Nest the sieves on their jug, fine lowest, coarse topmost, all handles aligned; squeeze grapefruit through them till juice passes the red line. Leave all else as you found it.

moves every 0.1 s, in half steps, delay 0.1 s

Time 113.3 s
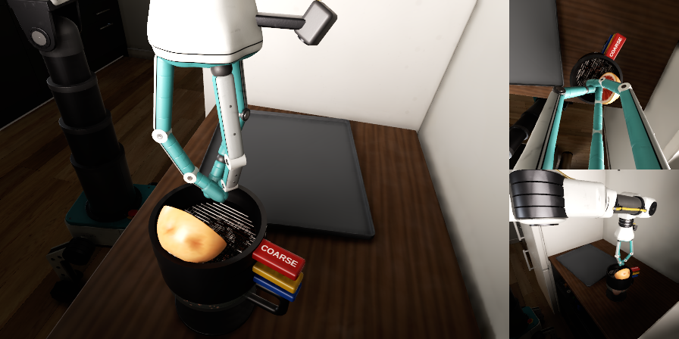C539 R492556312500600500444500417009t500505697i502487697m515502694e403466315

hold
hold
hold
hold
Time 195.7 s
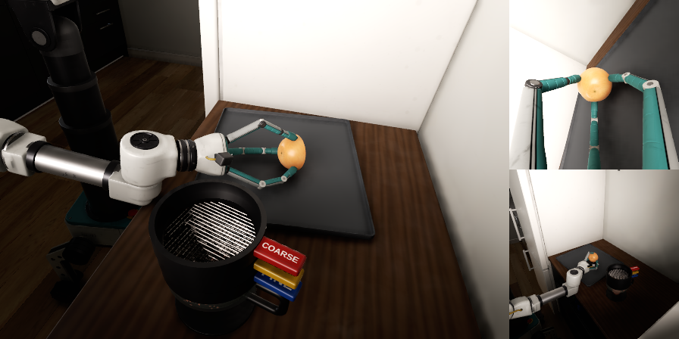C539 R522597386592518535483598494062t500464699i533520699m467519699e367576375

hold
hold
hold
hold
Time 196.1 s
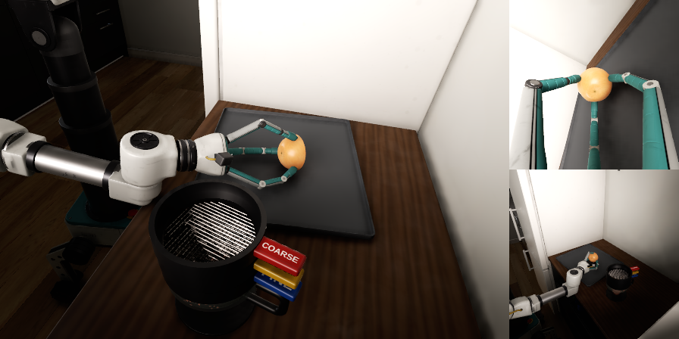C539 R522597386592518535483598494062t500464699i533520699m467519699e367576375

Rt500506499i490493498m510494498
Rt500496501i501500500m499500500
Rt500488501i509504500m491504500
Rt500488500i510505500m490505500
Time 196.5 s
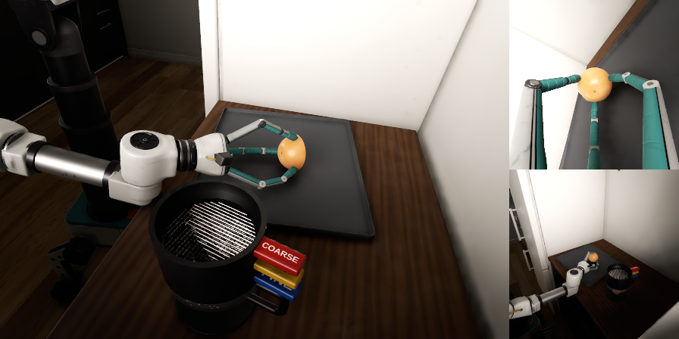C539 R522597386592518535483598494064t500462699i534520699m467520699e367576375

Rt500492500m491505500
Ri503502500m497502500
hold
R498496502
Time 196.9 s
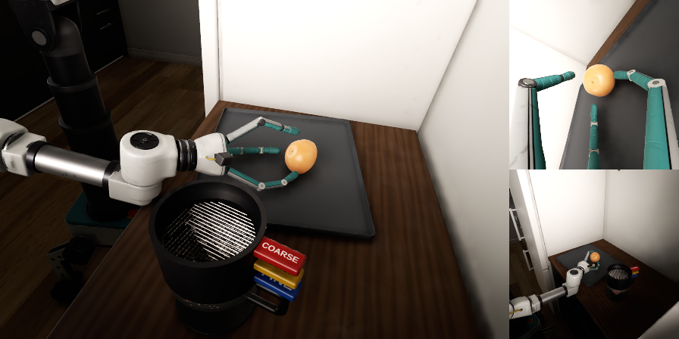C539 R522597386592518535483598494087t500450699i543525699m457525700e367576375

R490494499
R481490494
R461480487
R446470479498500504500
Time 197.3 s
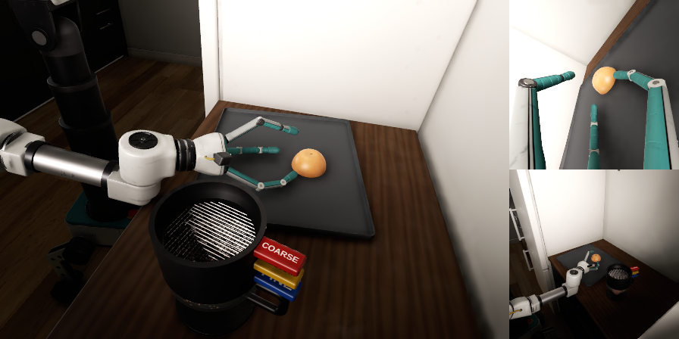C539 R521597385592518535483598494087t500450700i543525699m457525700e366576375

R436456476494500513500
R436442476489498527500e446404346
R444432483488498535500e468376317
R453430488485498539500e490376334
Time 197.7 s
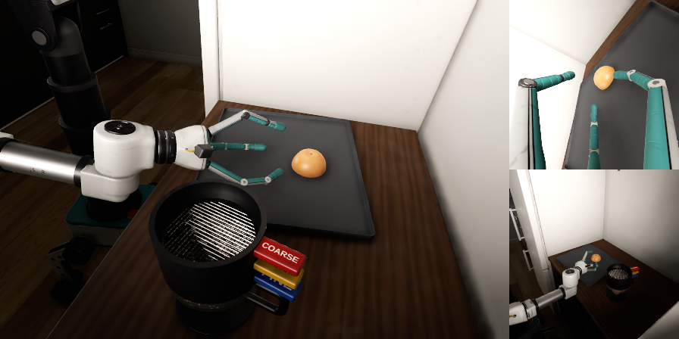C539 R512592382591524534478597492087t500450700i543525699m457525700e357569363

R461434491485500539500
R465438490486500537500
R469444488488502533500
R473454491491502525500
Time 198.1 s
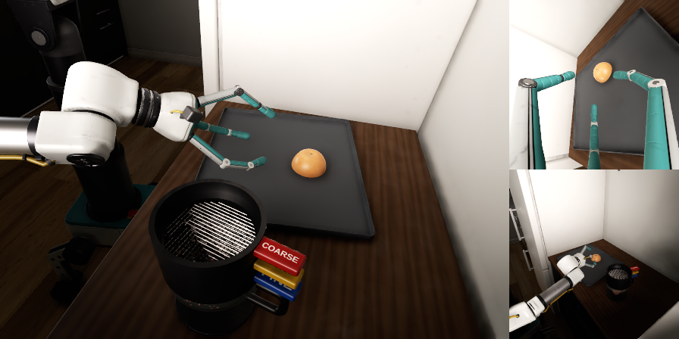C539 R505583379584544532459590484087t500450700i543525699m457525700e357552340

R479466493494502519500
hold
hold
hold
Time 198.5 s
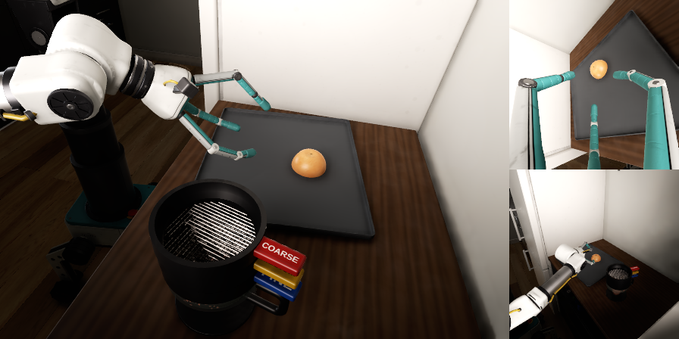C539 R501578377578555529448583481087t500450700i543525699m457525700e359546334

hold
hold
hold
hold
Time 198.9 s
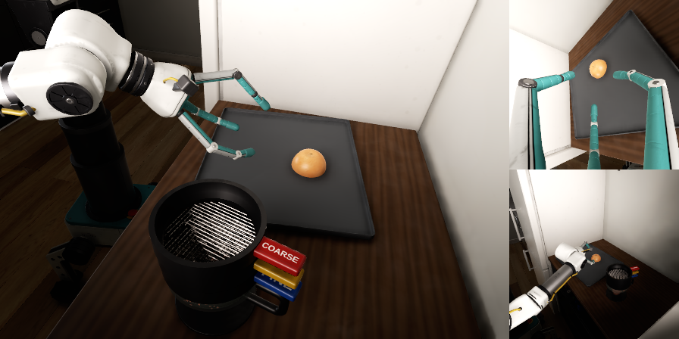C539 R501578377578556529447583480087t500450700i543525699m457525700e359545334

R502496504
hold
hold
hold
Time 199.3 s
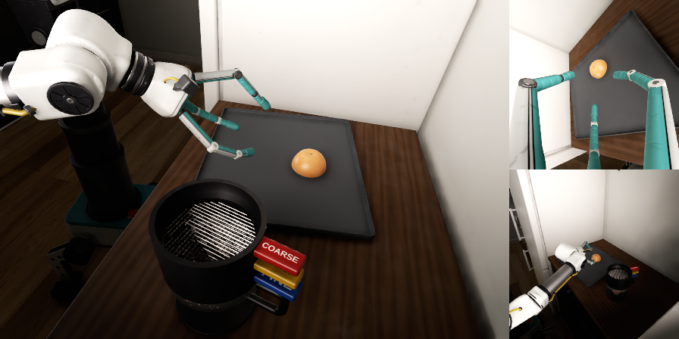C539 R501578377578556529448583480087t500450700i543525699m457525700e359545334

hold
hold
hold
hold
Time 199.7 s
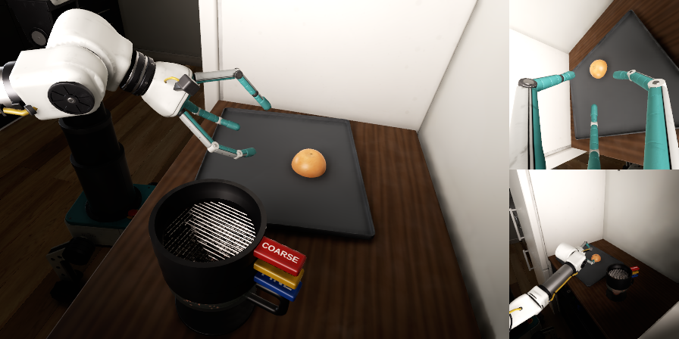C539 R501578377578556529448583480087t500450700i543525699m457525700e359545334

hold
hold
hold
R498498504
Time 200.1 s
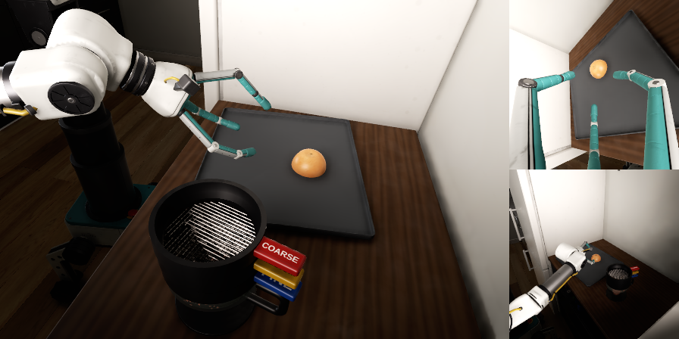C539 R501578377578556529448583480087t500450700i543525699m457525700e359545334

hold
hold
hold
hold
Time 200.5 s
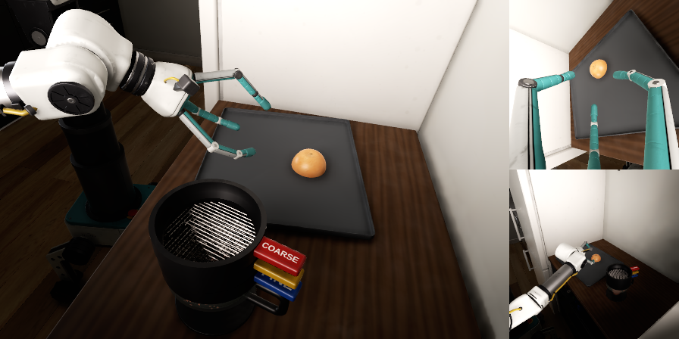C539 R501578377578556529448583480087t500450700i543525699m457525700e359545334

hold
hold
hold
hold
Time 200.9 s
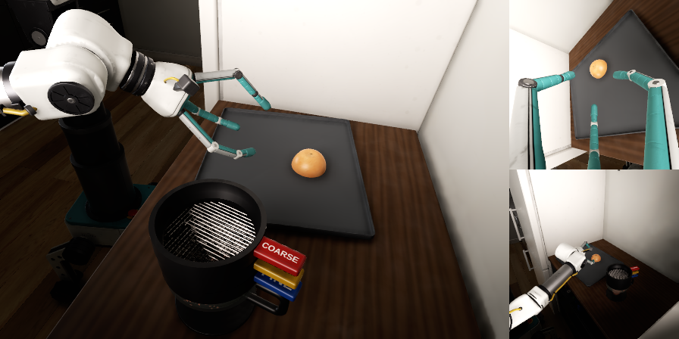C539 R501578377578556529448583480087t500450700i543525699m457525700e359545334

hold
hold
hold
hold
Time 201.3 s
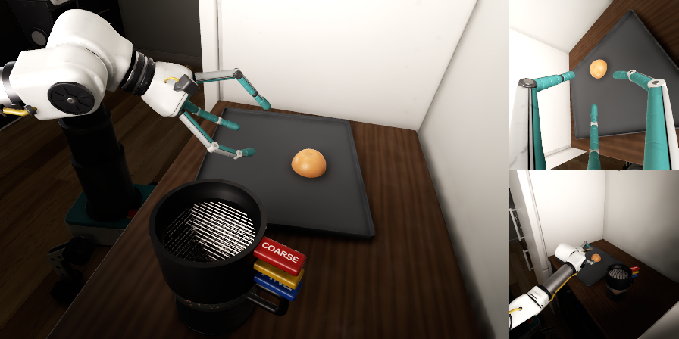C539 R501578378578556529448583480087t500450700i543525699m457525700e359545334

hold
hold
hold
hold
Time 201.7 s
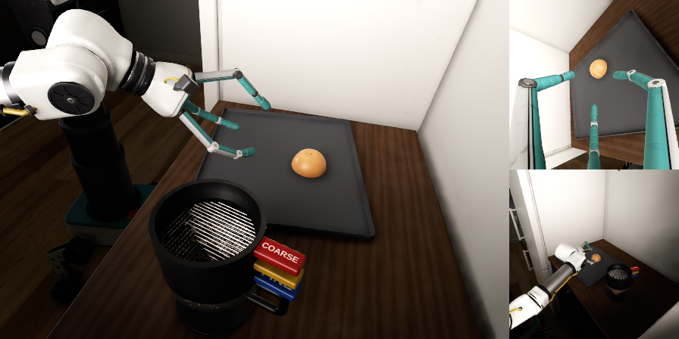C539 R501578378578556529448583480087t500450700i543525699m457525700e359545334

hold
hold
hold
hold
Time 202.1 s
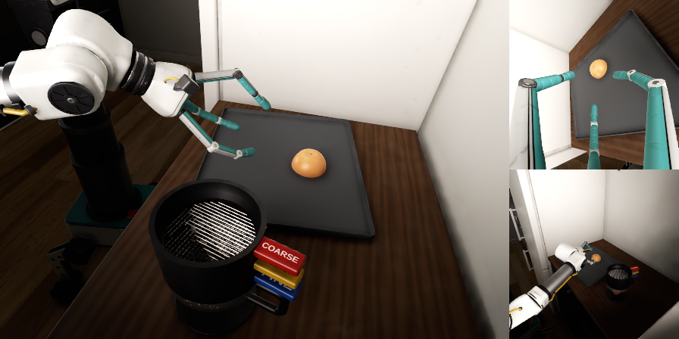C539 R501578378578556529448583480087t500450700i543525699m457525700e359545334

hold
hold
hold
hold
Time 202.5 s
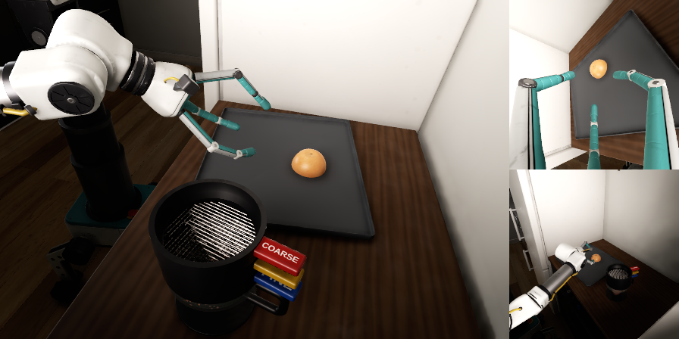C539 R501578378578556529448583480087t500450700i543525699m457525700e359545334

hold
hold
hold
hold
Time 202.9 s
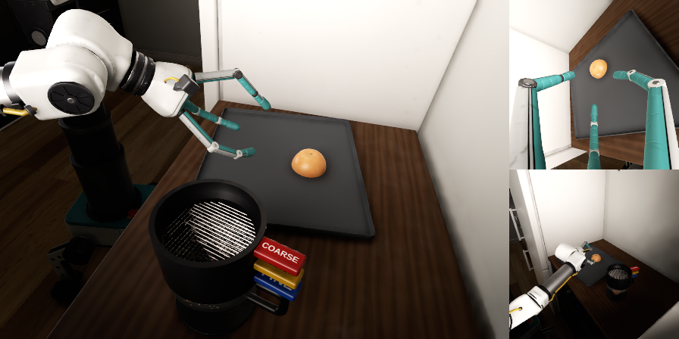C539 R501578378578556529448583480087t500450700i543525699m457525700e359545334

hold
hold
hold
hold
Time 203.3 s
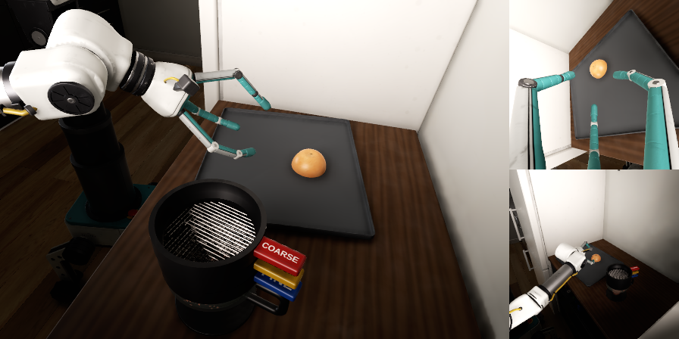C539 R501578377578556529448583480087t500450700i543525699m457525700e359545334

hold
hold
hold
hold
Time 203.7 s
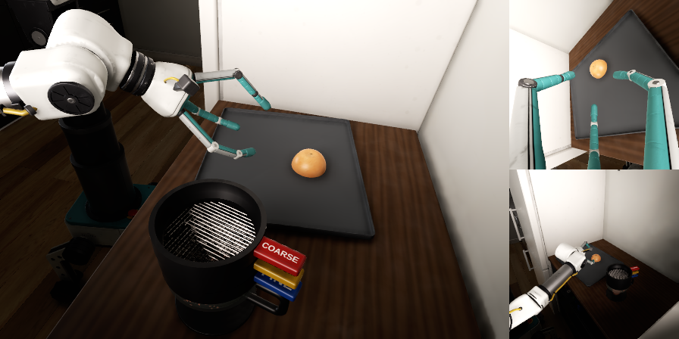C539 R501578377578556529448583480087t500450700i543525699m457525700e359545334

hold
hold
hold
hold
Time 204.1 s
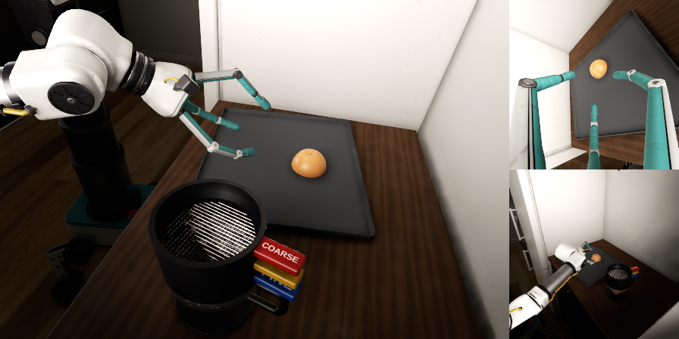C539 R501578377578556529448583480087t500450700i543525699m457525700e359545334

hold
hold
hold
hold
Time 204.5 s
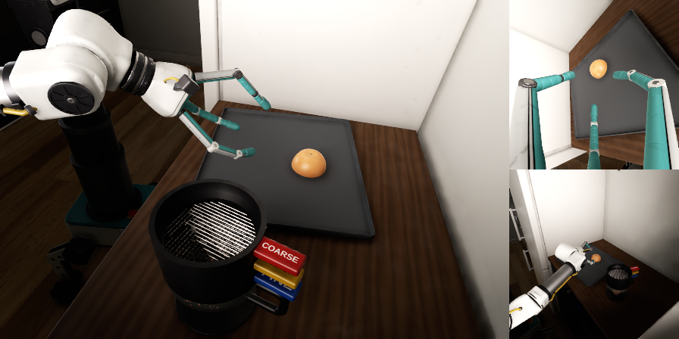C539 R501578378578556529448583480087t500450700i543525699m457525700e359545334

hold
hold
hold
hold
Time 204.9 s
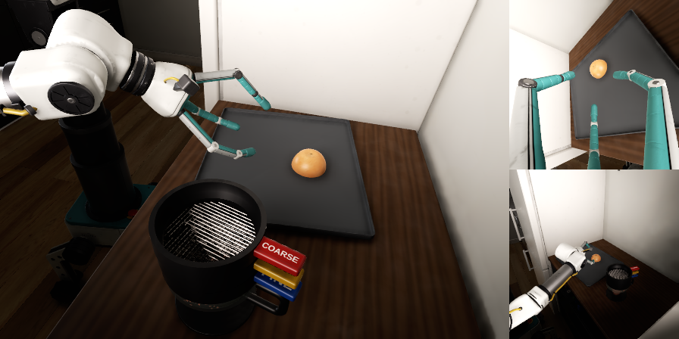C539 R501578378578556529448583480087t500450700i543525699m457525700e359545334

hold
hold
hold
hold
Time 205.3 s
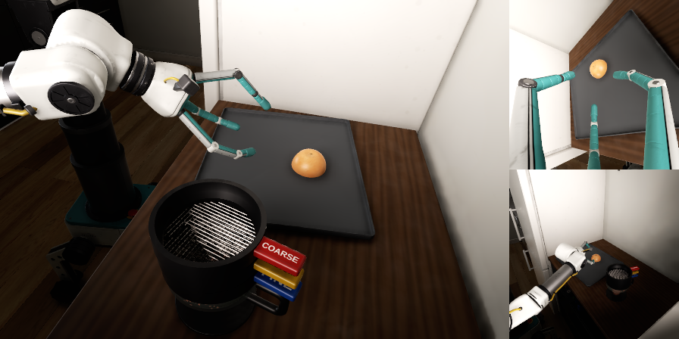C539 R501578378578556529448583480087t500450700i543525699m457525700e359545334

hold
hold
hold
hold
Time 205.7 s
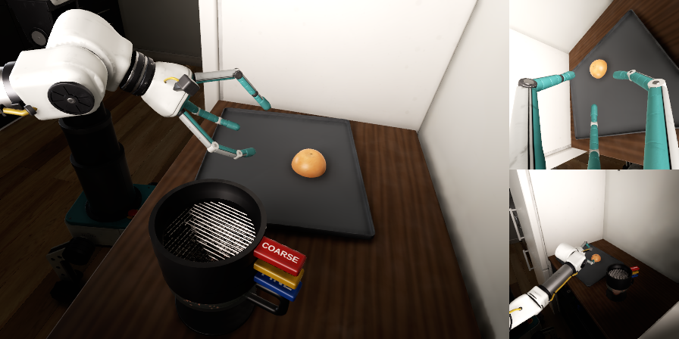C539 R501578377578556529448583480087t500450700i543525699m457525700e359545334

hold
hold
hold
hold
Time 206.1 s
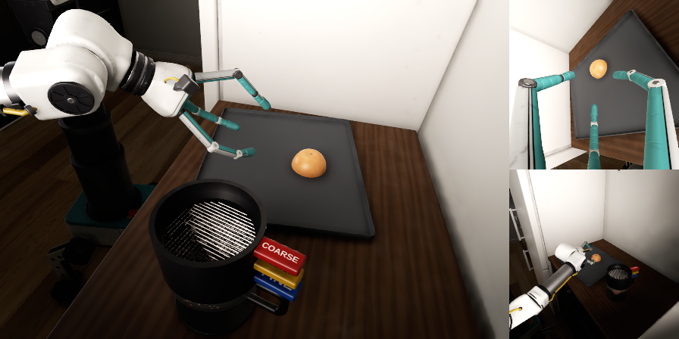C539 R501578377578556529448583480087t500450700i543525699m457525700e359545334

hold
hold
hold
hold
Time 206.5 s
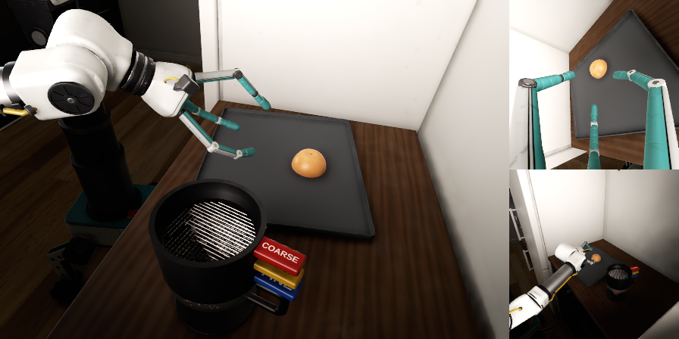C539 R501578377578556529448583480087t500450700i543525699m457525700e359545334

hold
hold
hold
hold
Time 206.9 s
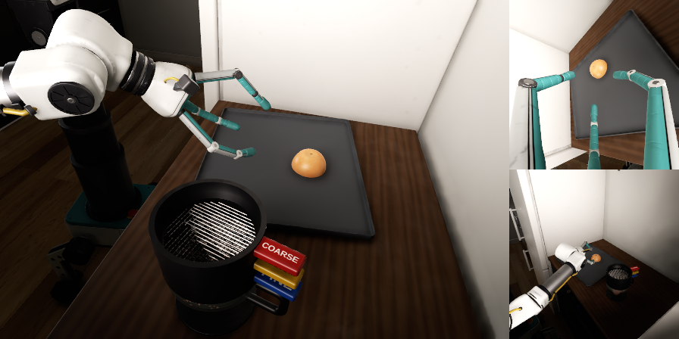C539 R501578378578556529448583480087t500450700i543525699m457525700e359545334

hold
hold
hold
hold
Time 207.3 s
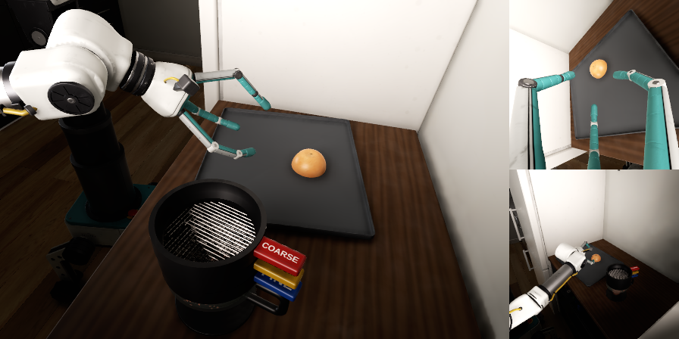C539 R501578378578556529448583480087t500450700i543525699m457525700e359545334

hold
hold
R505498505498498504500t500504500i497498500m504498500
R513500508497498510500t500505500i494497500m506497500
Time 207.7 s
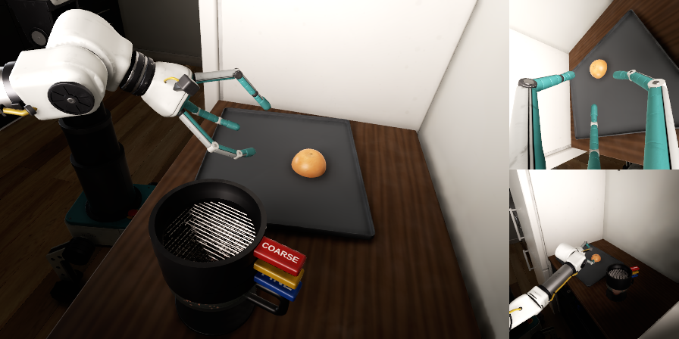C539 R501578377578556529448583480087t500450700i543525699m457525700e359545334

R529502514492498517500t500502500i498499500m501499500
R540506517489500527500t500503500i497498500m503498500
R552508518485500539500t500500499i501500500m499500500e635498484
R560508519482500546500t500499500e663504498
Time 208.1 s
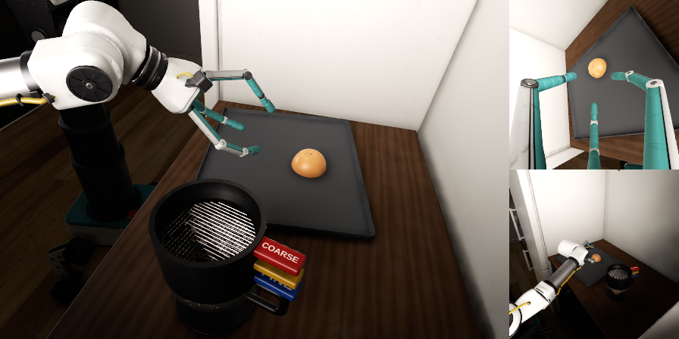C539 R504579379573562528442578478078t500454700i539523700m461523700e368545332

R566508522480500552500t500499500e686504514
R566506524477500556500e698500530
R568504524475500559500
R572504525474500563500
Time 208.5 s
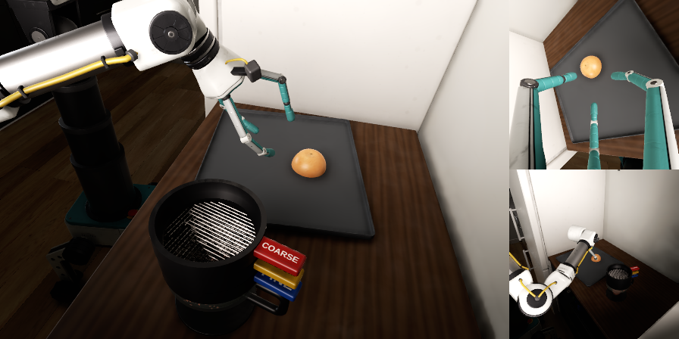C539 R512582381557579522426561472079t500454699i540523700m460523700e395546333

R575506527474500567500
R579508530474498569500e716438597
R581510532474498567500e703412601
R579514532474498563500e687392607
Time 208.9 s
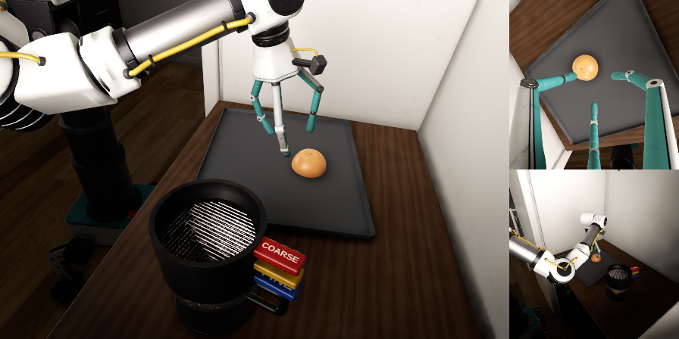C539 R522586384526596511410528466079t500454699i540523700m460523700e429542345

R573516527475500553500e662392614
R568522522481500542500
R558522519484500530500
R544522515
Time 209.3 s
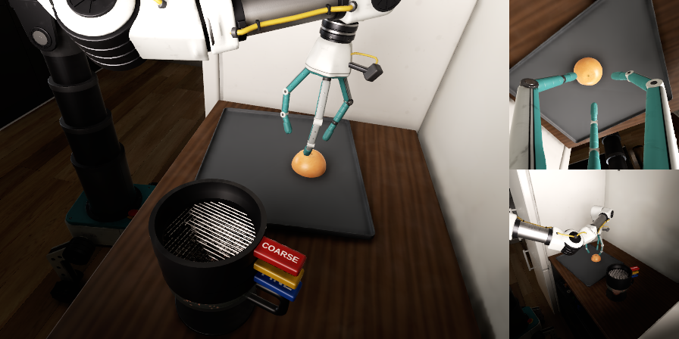C539 R533589388489599497408489464079t500454699i540523700m460523700e456526362

R529516512495500509500
hold
hold
hold
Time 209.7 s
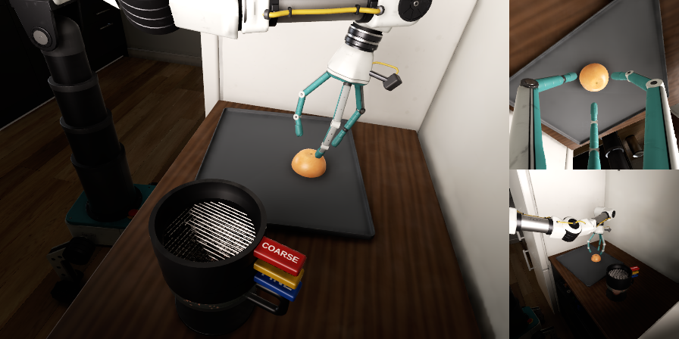C539 R539593390480598493409479464079t500454699i540523700m460523700e465519374

hold
hold
hold
hold
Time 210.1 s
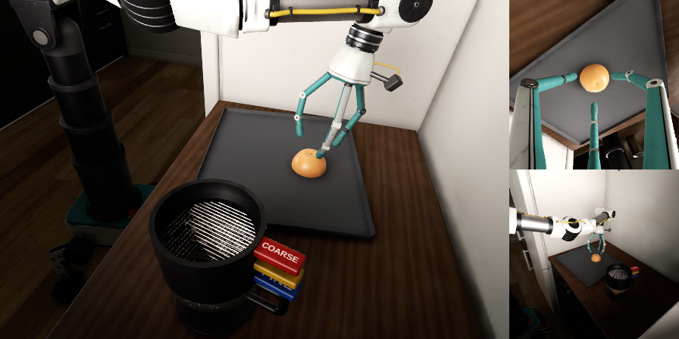C539 R539593390480598493409479464079t500454699i540523700m460523700e465519375

R496498502
hold
hold
hold
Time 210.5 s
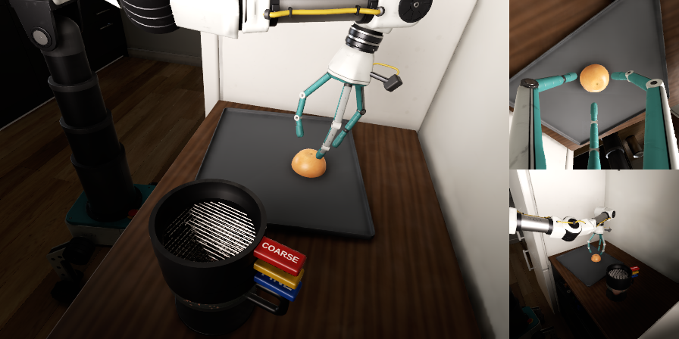C539 R539593390480598493409479464079t500454699i540523700m460523700e465519374

hold
hold
hold
hold
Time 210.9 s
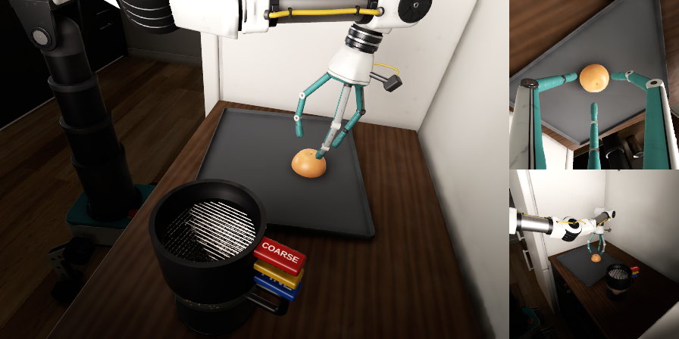C539 R539593390480598493409479464079t500454699i540523700m460523700e465519374

hold
hold
hold
hold
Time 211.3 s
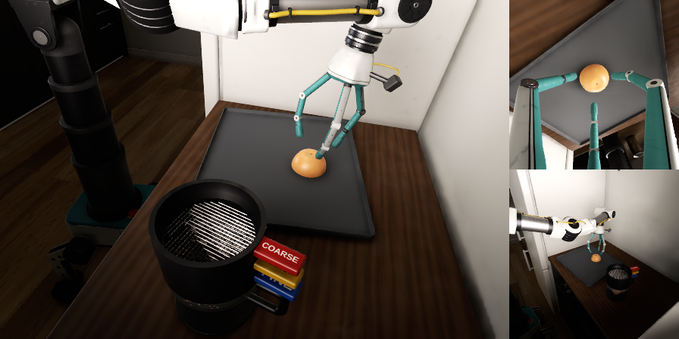C539 R539593390480598493409479464079t500454699i540523700m460523700e465519374

hold
hold
hold
hold
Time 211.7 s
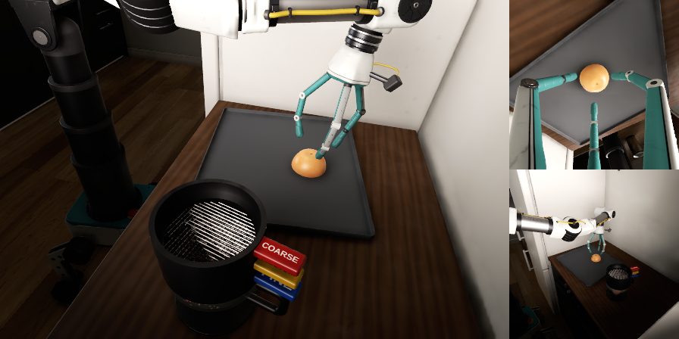C539 R539593390480598493409479464079t500454699i540523700m460523700e465519374

hold
hold
hold
hold
